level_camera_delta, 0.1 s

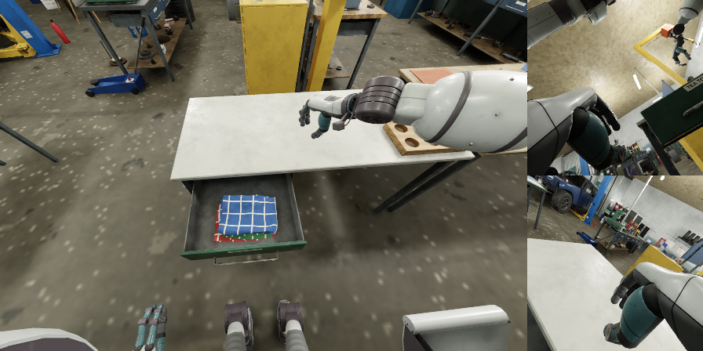R 169 438 497, -10 98 19, -49 -21 84, 41, tips 21 27 153, 30 88 154, 6 89 154. L -362 779 -62, -9 27 96, 2 96 -27, 30, tips 21 -33 153, 30 -83 155, 6 -83 154. Base. Camera 1444, 0 83 55, 100 0 0

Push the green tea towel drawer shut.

R500500500500500500499t500499500i500500500m500500500 L500500500t500499500i500499500m500500501 B505477500
